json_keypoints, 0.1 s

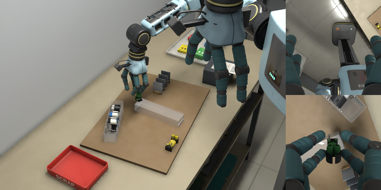R 416 -447 135, 11 6 -99, 30 -95 -2, 23, tips 19 -20 131, 19 19 131, -19 21 131, -19 -20 131. L 462 196 634, 0 0 -100, 0 -100 0, 112, tips 19 66 131, 19 -66 131, -19 -66 131, -19 66 131. Base. Camera 766 705 1040, -25 -75 -61, -95 32 0
{"right": {"points": [402.9, -454.3, 254.1, 409.1, -426.9, 135.5, 422.0, -468.0, 134.5], "thumb": [18.6, -20.1, 130.7], "index": [18.6, 19.2, 130.9], "middle": [-18.6, 20.6, 131.4], "ring": [-18.6, -20.4, 131.4]}, "left": {"points": [462.3, 196.2, 754.2, 462.4, 130.5, 634.1, 462.4, 262.2, 634.3], "thumb": [18.6, 66.1, 131.1], "index": [18.6, -66.1, 131.0], "middle": [-18.6, -66.1, 131.0], "ring": [-18.6, 66.1, 131.0]}, "base": [0.0, 0.0, 0.000]}

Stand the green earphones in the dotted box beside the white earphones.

{"right": {"points": [444.0, -475.7, 253.3, 466.8, -450.5, 136.2, 460.4, -493.0, 133.8], "index": [18.6, 19.3, 131.0], "middle": [-18.6, 16.8, 130.5], "ring": [-18.6, -16.4, 129.4]}, "left": {"points": [462.2, 196.5, 754.1, 462.3, 130.7, 634.1, 462.2, 262.4, 634.2]}, "base": [0.2, -0.1, 0.000]}
